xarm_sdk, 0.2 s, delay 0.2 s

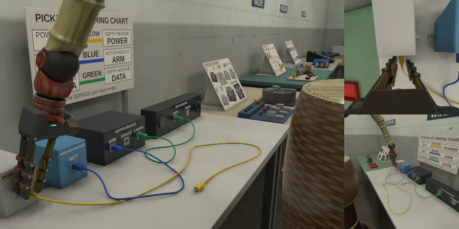R 693 249 69, 19 21 -96, -1 -98 -21, 28. Base. Camera 95 666 405, 48 -84 -25, -87 -50 1
arm.set_servo_cartesian([692.6, 249.0, 69.3, -167.5, -10.7, -3.0])
arm.set_gripper_position(179)
base.move(0.0, 0.0, 0.0)

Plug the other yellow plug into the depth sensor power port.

arm.set_servo_cartesian([651.1, 212.3, 100.9, -169.7, -11.9, 7.4])
